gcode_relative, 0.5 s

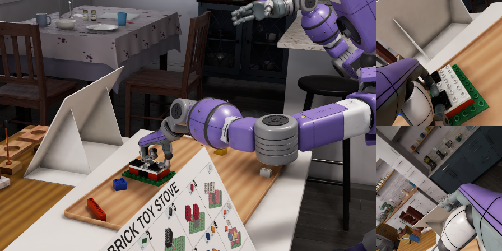R 496 -248 417, 28 94 -21, 94 -31 -12, 96, tips 15 -12 123, 21 106 124, 4 106 125, -13 107 122. L 659 203 43, 3 -3 -100, -96 28 -4, 8, tips 17 -31 107, 18 -62 108, 7 -45 63, -11 -43 56. Base. Camera 190 1570 680, 25 -91 -33, -96 -28 3

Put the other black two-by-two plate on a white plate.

T2 G91 G1 X-1.4 Y0.6 Z-9.5 A0.0 B0.0 C0.0 S0.0
